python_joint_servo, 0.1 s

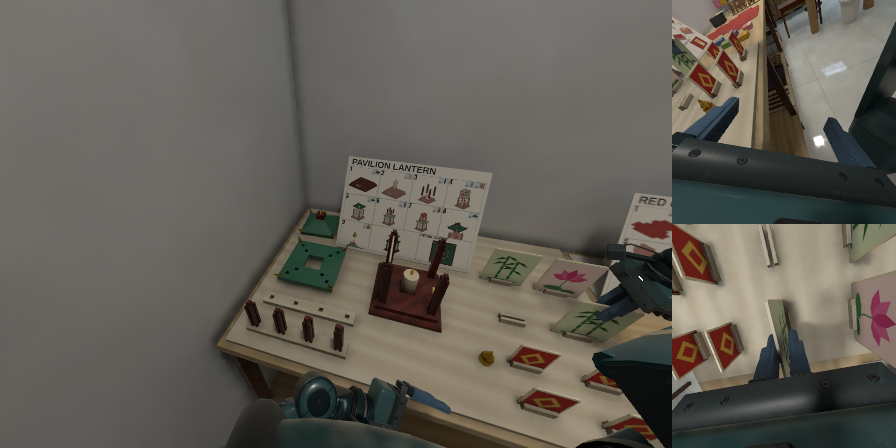R joints 71 103 -97 75 114 -67 -94, 254 -654 118, 10 18 -98, 86 -51 0, 12. L joints 13 7 -65 97 73 -58 77, 163 -195 58, -44 -81 -39, -60 58 -55, 110. Torso joints 430. Base. Camera 113 -22 590, 76 -20 -62, -26 -97 0
right.servo_j([1.244, 1.793, -1.698, 1.315, 1.992, -1.169, -1.645])
right.gripper.move(0.012)
left.servo_j([0.229, 0.118, -1.142, 1.697, 1.275, -1.021, 1.347])
left.gripper.move(0.110)
torso.move(0.430)
base.move(0.000, 0.000, 0.000)

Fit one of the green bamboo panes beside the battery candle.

right.servo_j([1.244, 1.793, -1.698, 1.314, 1.993, -1.169, -1.646])
right.gripper.move(0.000)
